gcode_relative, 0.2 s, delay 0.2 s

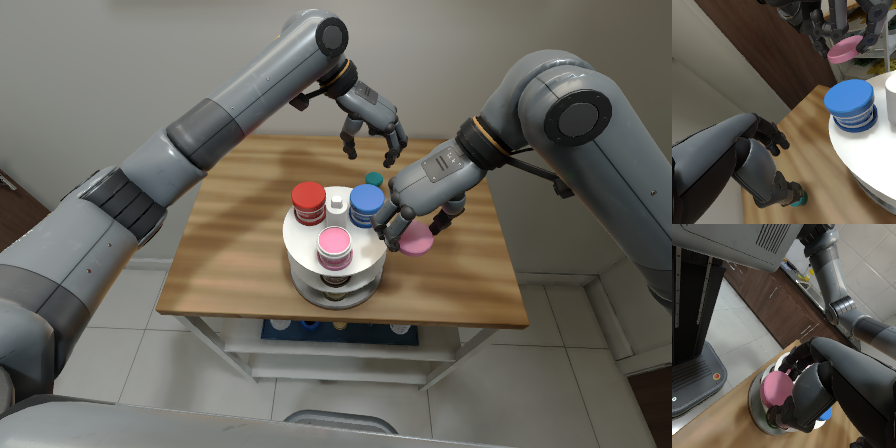R 386 -79 204, 2 1 -100, -36 93 0, 48, tips 16 14 123, 26 79 124, 6 78 124, -13 42 56. L 584 -14 161, 0 -3 -100, 12 99 -3, 51, tips 17 -13 124, 27 -80 125, 6 -81 124, -13 -40 67. Base. Head 5 55. Camera 122 7 590, 57 5 -82, 9 -100 0

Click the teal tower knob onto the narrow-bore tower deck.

T1 G91 G1 X0.3 Y41.8 Z8.7 A0.0 B0.1 C0.3 S32.5
T2 G91 G1 X21.7 Y-6.9 Z-30.9 A0.1 B0.3 C2.0 S51.2
